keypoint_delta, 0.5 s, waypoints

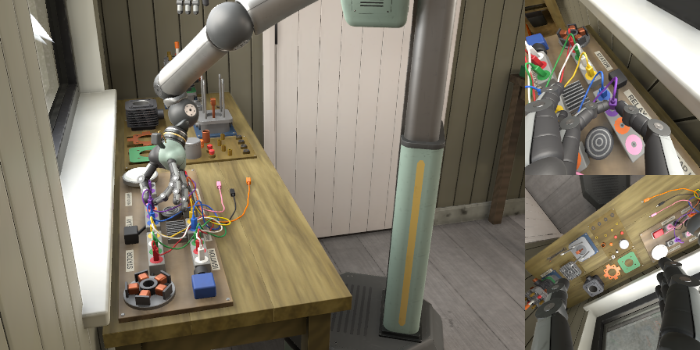R -189 232 1641, 0 100 0, -24 0 -97, 126, tips 0 -75 145, 23 74 147, 0 74 147, -23 74 147. L -264 605 1164, -26 65 -71, -93 3 37, 6, tips 0 13 144, 23 -76 146, 0 -11 146, -23 -77 146. Base. Camera 686, 0 43 90, 100 1 0

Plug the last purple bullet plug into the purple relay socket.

R500500500500500500500500500 L500511500505501498494501502t500489496i500500500m500518492r500500500 B500500500
